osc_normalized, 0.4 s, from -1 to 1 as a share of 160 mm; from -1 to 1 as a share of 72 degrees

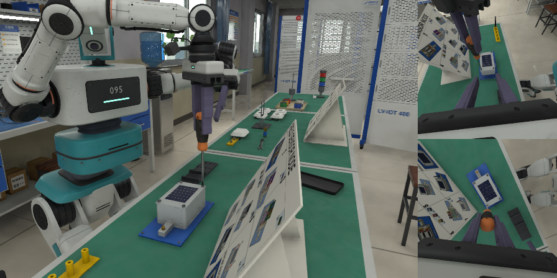R 501 -10 229, 1 0 -100, -92 40 -1, 32. L 430 108 229, 20 -68 -71, -96 -29 0, 46. Base. Camera 959 -608 427, -57 77 -29, 81 59 1

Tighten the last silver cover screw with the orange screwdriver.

[-0.055, -0.024, 0.173, 0.020, -0.003, 0.298, 0.99, 0.000, 0.000, 0.000, 0.000, 0.000, 0.000, 0.28, 0.000, 0.000, 0.000]
